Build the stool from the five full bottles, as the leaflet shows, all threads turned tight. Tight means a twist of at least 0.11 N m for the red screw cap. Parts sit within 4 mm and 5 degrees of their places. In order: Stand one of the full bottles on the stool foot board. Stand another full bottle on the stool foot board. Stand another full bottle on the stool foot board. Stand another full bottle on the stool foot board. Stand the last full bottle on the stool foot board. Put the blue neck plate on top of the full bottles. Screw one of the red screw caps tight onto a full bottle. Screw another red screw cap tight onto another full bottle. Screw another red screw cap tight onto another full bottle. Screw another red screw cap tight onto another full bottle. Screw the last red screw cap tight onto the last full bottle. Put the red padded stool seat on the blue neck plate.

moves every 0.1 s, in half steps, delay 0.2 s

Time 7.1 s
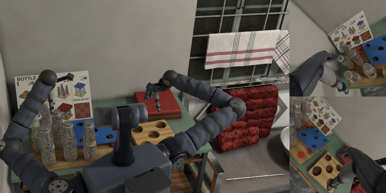C533 R529739604500600500447500585096t515488623i521606624m504606625r487607622l472604602e610699541 L408727574500600500553500415096t515512623i521394624m504394625r487393622l472396602e389729499

hold
B500500498
B500500492
B500500483
B500500474
R504500501 B500500466
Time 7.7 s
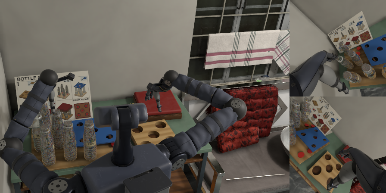C533 R532739603500600500449500586096t515488623i521606624m504606625r487607622l472604602e612699538 L410727576500600500551500414096t515512623i521394624m504394625r487393622l472396602e390729502

L504500501 B500500459
R502500498 B500500452
B500500446
L502498500 B500500440
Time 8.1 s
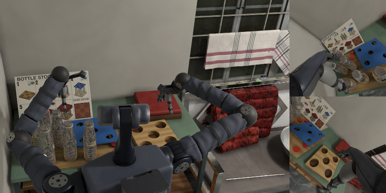C533 R550739599500600500460500592096t515488623i521606624m504606625r487607622l472604602e621699525 L426727587500600500540500408096t515512623i521394624m504394625r487393622l472396602e396729516

B500500434
R502500498 B500500429
B500500426
B500500423
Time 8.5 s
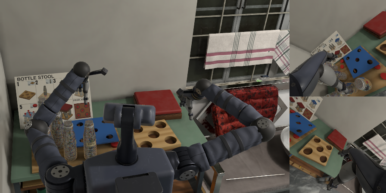C533 R578739587500600500479500598096t515488623i521606624m504606625r487607622l472604602e633700500 L454727600500600500521500402096t515512623i521394624m504394625r487393622l472396602e410729536

B500500420
L500500500 B500500419
B500500418
B500500418
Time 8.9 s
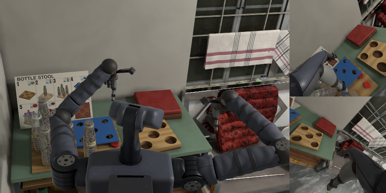C533 R607739566500600500503500600096t515488623i521606624m504606625r487607622l472604602e639700469 L490727609500600500497500400096t515512623i521394624m504394625r487393622l472396602e432729557

B500500419
B500500422
B500500424
B500500428
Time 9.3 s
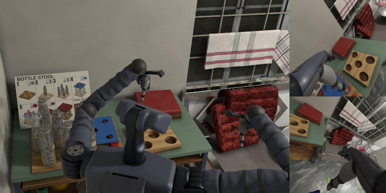C533 R631739538500600500528500596096t515488623i521606624m504606625r487607622l472604602e638700435 L528727608500600500473500404096t515512623i521394624m504394625r487393622l472396602e459729572

B500500432
B500500438
B500500444
B500500450
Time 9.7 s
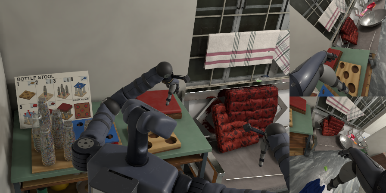C533 R645739510500600500547500588096t515488623i521606624m504606625r487607622l472604602e631700408 L559727600500600500453500412096t515512623i521394624m504394625r487393622l472396602e484729579

R498498502 L496500499 B500500457
B500500464
R500500502 L498500502 B500500472
R500500502 B500500480
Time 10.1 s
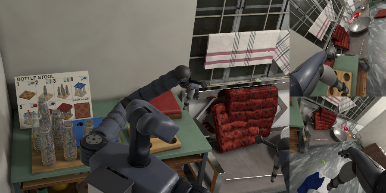C533 R651739490500600500559500581096t515488623i521606624m504606625r487607622l472604602e623700392 L577727591500600500442500419096t515512623i521394624m504394625r487393622l472396602e501729581

L498500502 B500500489
R497498504 L495500503 B501500496
B507500500
R500500502 L500500502 B516500500
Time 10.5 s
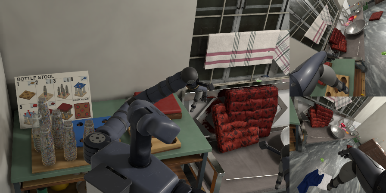C533 R652739485500600500562500578096t515488623i521606624m504606625r487607622l472604602e620699387 L583727588500600500438500421096t515512623i521394624m504394625r487393622l472396602e506729581

B527500500
B537500500
B546500500
B553500500
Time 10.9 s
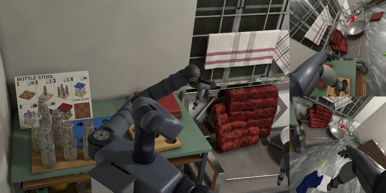C533 R659738493500600500562500578096t515488623i521606624m504606625r487607622l472604602e627699396 L589726597500600500438500421096t515512623i521394624m504394625r487393622l472396602e512729590

B558500500
B562500500
B566500500
B567500500
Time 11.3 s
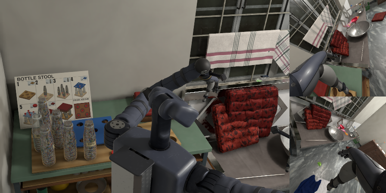C533 R674738513500600500562500578096t515488623i521606624m504606625r487607622l472604602e643699416 L605727617500600500438500421096t515512623i521394624m504394625r487393622l472396602e528729609

B566500500
B564500500
B560500500
B554500500
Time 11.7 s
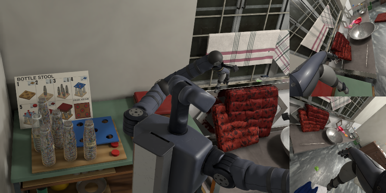C533 R693739536500600500562501578096t515488623i521606624m504606625r487607622l472604602e661699438 L623727640500600500438500421096t515512623i521394624m504394625r487393622l472396602e546729632

B547500500
B539500500
B530500500
B520500500
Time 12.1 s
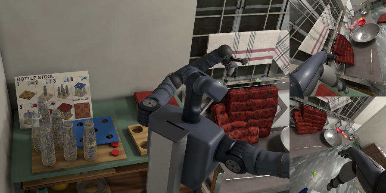C533 R706739553499600500562501578096t515488623i521606624m504606625r487607622l472604602e674699455 L636727657500600500438500421096t515512623i521394624m504394625r487393622l472396602e559729649

B510500500
B502500502
B499500508
B499500516
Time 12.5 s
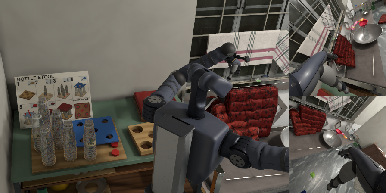C533 R709739558499600500562501579096t515488623i521606624m504606625r487607622l472604602e677699460 L640727661500600500438500421096t515512623i521394624m504394625r487393622l472396602e562729653

B500500525
R501502506 L499502506 B500500532
R499500506 B500500539
L496500499 B500500546
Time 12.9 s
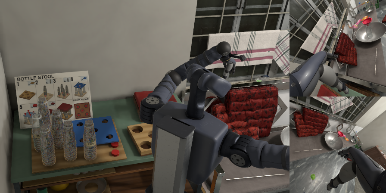C533 R707739567500600500556500583096t515488623i521606624m504606625r487607622l472604602e682699468 L630727666500600500444500417096t515512623i521394624m504394625r487393622l472396602e554729653

B500500552
L498500502 B500500558
L498500502 B500500563
R498500502 L498500502 B500500568
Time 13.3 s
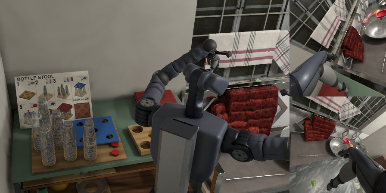C533 R699739589500600500543500590096t515488623i521606624m504606625r487607622l472604602e690699487 L607727675500600500458500409096t515512623i521394624m504394625r487393622l472396602e534729650

B500500572
B500500575
B500500578
B500500580
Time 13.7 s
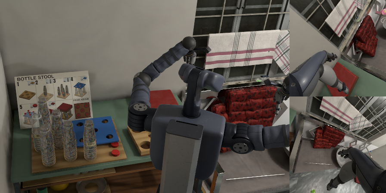C533 R682739618500600500522500598096t515488623i521606624m504606625r487607622l472604602e696699516 L575727681500600500478500402096t515512623i521394624m504394625r487393622l472396602e508729641

L498500500 B500500582
B500500582
B500500582
B500500582
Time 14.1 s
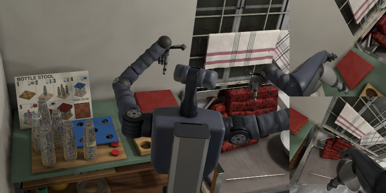C533 R656739645500600499497500600096t515488623i521606624m504606625r487607622l472604602e695699549 L536727680500600500503500400096t515512623i521394624m504394625r487393622l472396602e482729624

R500500500 B500500580
B500500578
B500500575
B500500571
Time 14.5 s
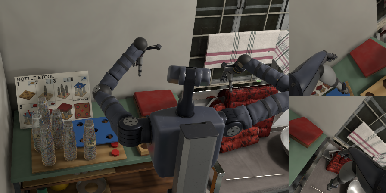C533 R625739664500600499473501596096t515488623i521606624m504606625r487607622l472604602e686699581 L500727669500600500527500404096t515512623i521394624m504394625r487393622l472396602e462729602

B500500566
L502498498 B500500561
B500500555
R502500498 B500500549
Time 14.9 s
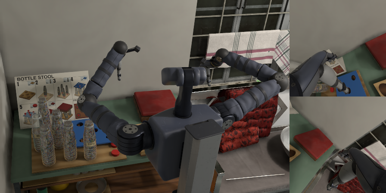C533 R596739674500600500454500589096t515488623i521606624m504606625r487607622l472604602e672698605 L473727653500600500547500411096t515512623i521394624m504394625r487393622l472396602e449729580

L502500500 B500500543
B500500537
B500500529
R502500500 B500500522
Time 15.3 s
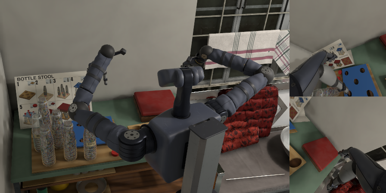C533 R576739677500600500442500582096t515488623i521606624m504606625r487607622l472604602e661699620 L457727640500600500558500419096t515512623i521394624m504394625r487393622l472396602e443729564

L502500502 B500500514
R504498501 L504498503 B500500506
hold
hold
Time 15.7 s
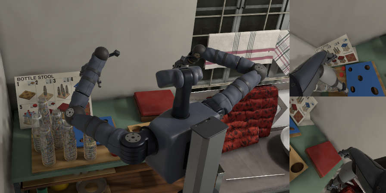C533 R570739678500600500439500579096t515488623i521606624m504606625r487607622l472604602e657699624 L452727635500600500562500421096t515512623i521394624m504394625r487393622l472396602e442729558

hold
hold
hold
hold
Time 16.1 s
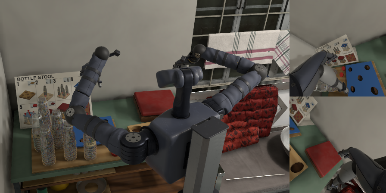C533 R570739678500600500439500579096t515488623i521606624m504606625r487607622l472604602e657699624 L453727635500600500562500421096t515512623i521394624m504394625r487393622l472396602e442729559

Li501500500m501500500r500516501l500505502
Li502500500r500544493l502529507
Li502500500m502500500r502561465l506557491
Lr503546448l507557463
Lr502518458l505532453
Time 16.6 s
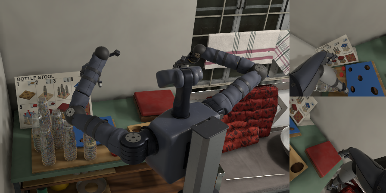C533 R570739678500600500439500579096t515488623i521606624m504606625r487607622l472604602e657699624 L453727635500600500562500421096t515512623i522395624m505394625r487427619l473416608e442729559

Lr501503482l501506470
Lr500500497l500498489
L500500498t500498501i501504501m500502500r500500496l500499496
L499508482500504500500t500489501i501514501m500511500r500500496e482500474
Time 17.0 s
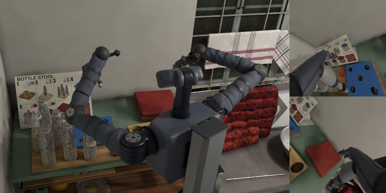C533 R570739678500600500439500579096t515488623i521606624m504606625r487607622l472604602e657699624 L453727635500600500562500421096t515512623i523394624m506394625r490460570l479461563e442729559

L500520457500510500500t500489501i500514501m500512500e465502449
L497534428500520500500t500487500i500511500m500512500e445504412
L498548404500532500500t500495500i500504500m500505500e442516385
L498554392500540498500t500494500i500503500m500505500e452534377
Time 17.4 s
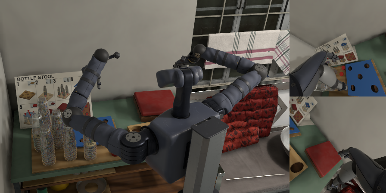C533 R570739678500600499439500579096t515488623i521606624m504606625r487607622l472604602e657699624 L453730629500600500557500418080t515502624i524409626m506405625r490460566l479461560e435729548

L500554392498542498500t500495500i500501500m500501500
L500550392498540498500t500488500i500504500m500504500r500500498l500500499
L502550392498540498500t500498500i500500499m500501500r500500499l501500500
L501536409500534500500t500502500i500500499m500502500r500500501
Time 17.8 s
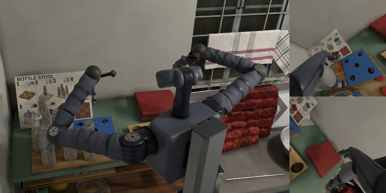C533 R570738678500600500439500579096t515488623i521606624m504606625r487607622l472604602e657699624 L452741606500600500531500405068t515494624i524412626m506410625r490460566l479461559e426738520

L499522429500526500500i500499500r500500501l500500501
L499510459498514498500
L500504488
hold
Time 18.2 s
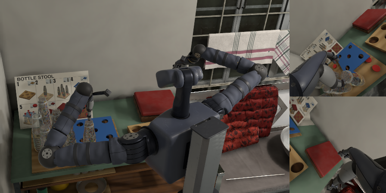C533 R570738678500600500439500579096t515488623i521606624m504606625r487607622l472604602e657699624 L452748588500600501510501400066t515493624i524413625m506412625r490460566l479461560e426742501

hold
hold
hold
hold
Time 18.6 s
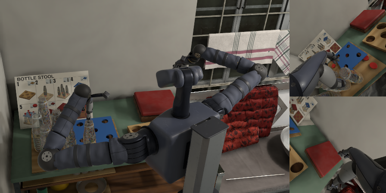C533 R570739678500600500439500579096t515488623i521606624m504606625r487607622l472604602e657699624 L452748588500600500509500400066t515493624i524413625m506412625r490460566l479461560e426742501

L498500498
hold
hold
L500524498t500497500i500503500m500503500
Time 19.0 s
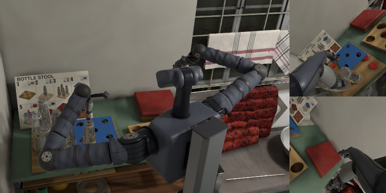C533 R570739678500600500439500579096t515488623i521606624m504606625r487607622l472604602e657699624 L452748587500600500509500400066t515493624i524413625m506412625r490460566l479461560e426742500

L500546498t500489500i500511500m500511500
L500544498t500488500i500512500m500512500
L500528498t500489500i500512500m500512500
L502514500t500490500i500512500m500512500
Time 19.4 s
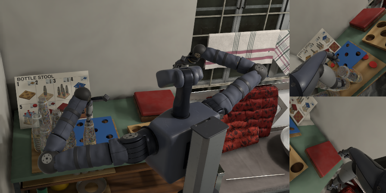C533 R570739678500600500439500579096t515488623i521606624m504606625r487607622l472604602e657699624 L452755587500600500509500400052t515487624i524420625m506419625r490460566l479461560e427744497

Lt500491500i500505500m500505500
L500502500t500497500i500505500m500505500
Lt500493498i499505499m500504498r500500499l500500499
Lt502477493i498513496m500512495r500500497l500500497
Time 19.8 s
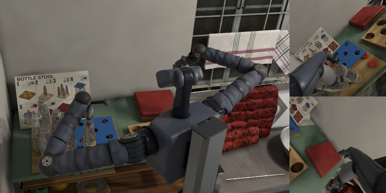C533 R570739678500600500439500579096t515488623i521606624m504606625r487607622l472604602e657699624 L452757587500600500509500400032t515477625i524430626m506430626r490460566l479461560e427745496

Lt504463485i497519493m499517492l501500497
Lt504465486i498518494m499516493r500500497
Li498519494m500517494r500500497l501499498
Lt503467488r500500497l501499498
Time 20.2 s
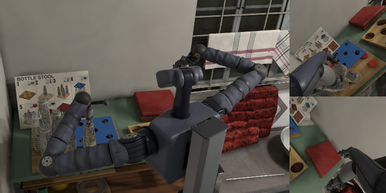C533 R570739678500600500439500579096t515488623i521606624m504606625r487607622l472604602e657699624 L452757587500600500509500400028t515475624i523432625m505432624r490460563l479461557e427745496

Lt503469489i498518495m500516495r500500497l500500498
Lt502472491i497516496m499514495r500500497l500500498
Lt502476493i497513497m499512496l500500498
L500500500t502480495i498511497m500510497r500499498l500499498
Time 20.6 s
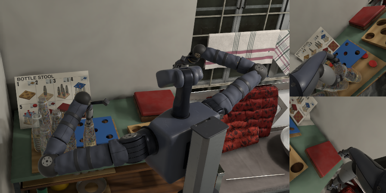C533 R570739678500600500439500579096t515488623i521606624m504606625r487607622l472604602e657699624 L452757587500600500509500400029t515476624i525433626m506432625r490460560l479460554e427745496

Lt502483496i499510497m500508497r500499498l500499498
Lt502485497i499509498m500507498
Lt502485497i499508498r499499499l500499499
L500494500t502482496i499509498m500507498l500499499
L500484500t502481495m500508497r500499499
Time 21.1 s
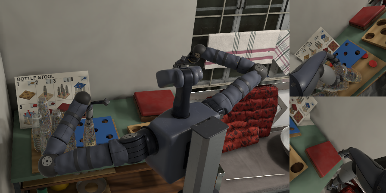C533 R570739678500600500439500579096t515488623i521606624m504606625r487607622l472604602e657699624 L452757587500600500509500400030t515477624i524433626m506432625r490459557l478459552e427745496

L500466500i498510497r500498499
L500450500t502482495
L519448510
L550458526t502481495
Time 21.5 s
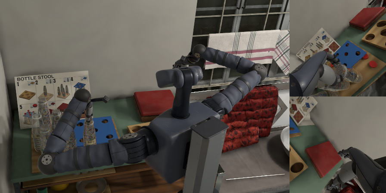C533 R570738678500600500439500579096t515488623i521606624m504606625r487607622l472604602e657699624 L452751587500600500509500400030t515477624i524433626m506432625r490457556l478458551e426743499

L576476541500502502500t502478494i499511497m500509497
L587490549t502477494i498512497m500510497
L591496549500500500500
L591498547
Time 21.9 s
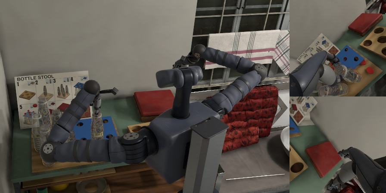C533 R570739678500600500439500579096t515488623i521606624m504606625r487607622l472604602e657699624 L466745595500600500508500400029t515477624i524433626m506432625r490457556l478458551e426740517

L589498547t502479494
L589498547
L591498549t502481495i499511497m500509497e534462590
L592498550i499510497e534450580
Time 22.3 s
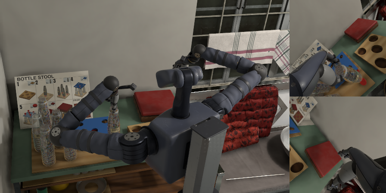C533 R570738678500600500439500579096t515488623i521606624m504606625r487607622l472604602e657699624 L486745605500600499509499400029t515477624i524433626m506432626r490457556l478458551e431737540

L591498547t502482495m500508497e544460581
L589498547
L589498547e556464573
L591498547t502480495m500509497e554434559
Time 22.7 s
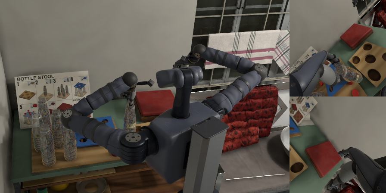C533 R570739678500600500439500579096t515488623i521606624m504606625r487607622l472604602e657699624 L506745616500600499509499400030t515477624i524433626m506432626r490457556l478458551e442729558

L591500547e559434554
L589504547t502479494i498511497e569464558
L578510541e562488550
L561514534e550488536
